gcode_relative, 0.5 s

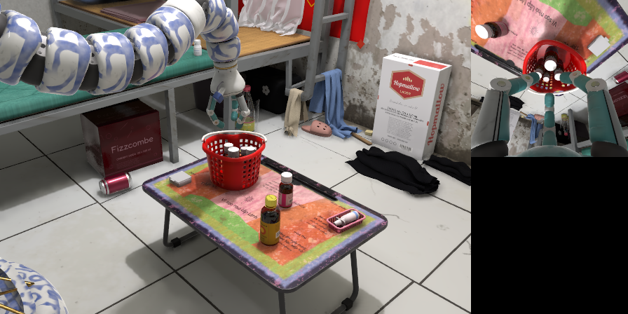R 809 -51 462, 12 1 -99, -9 100 0, 39, tips 0 -27 146, 24 14 146, -24 14 146. Camera 42 -955 980, 58 67 -47, 75 -66 -1

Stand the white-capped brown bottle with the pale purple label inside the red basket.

G91 G1 X-3.2 Y-1.0 Z8.9 A0.0 B0.0 C0.0 S39.1
